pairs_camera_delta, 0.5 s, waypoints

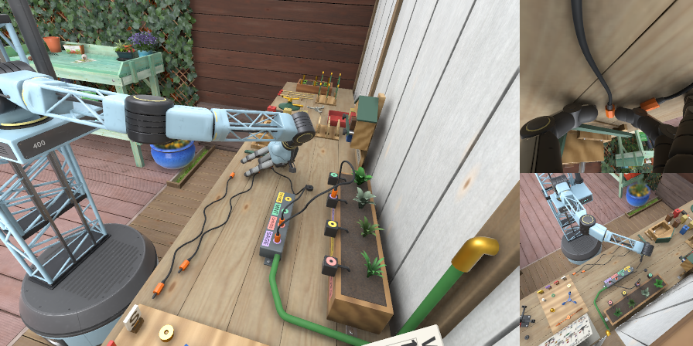R 52 -30 1075, -31 44 84, -91 10 -39, 25, tips 0 -25 158, 30 125 157, 0 23 160, -30 125 157. Camera 586, 5 -82 -56

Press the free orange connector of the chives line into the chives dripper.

position x=+6 y=+2 z=+7 rotation rx=-0.4 ry=+3.1 rz=+1.6 grip=+1 thumb thumb_x=+0 thumb_y=+0 thumb_z=+1 index index_x=+0 index_y=+0 index_z=+1 middle middle_x=+0 middle_y=+0 middle_z=+0 ring ring_x=+0 ring_y=+0 ring_z=+0
